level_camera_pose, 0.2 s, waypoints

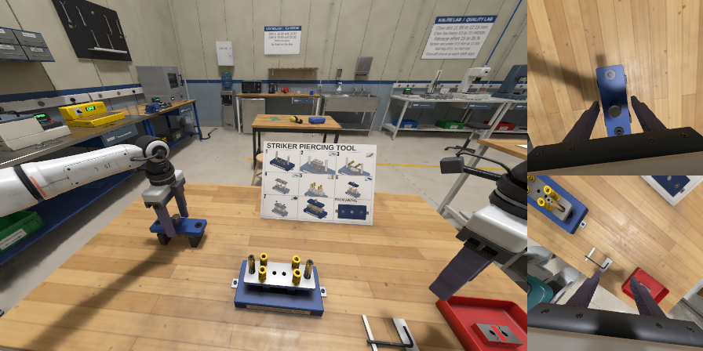R 338 319 173, 0 100 0, 92 0 40, 70. L -280 427 415, 0 100 0, 9 0 100, 74. Base. Camera 499, 0 51 86, 100 0 0
R585580293500600500592500540070 L430607354500600500509500600074 B500500500

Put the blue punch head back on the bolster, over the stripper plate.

R584580293 L430610354500600500509500600074
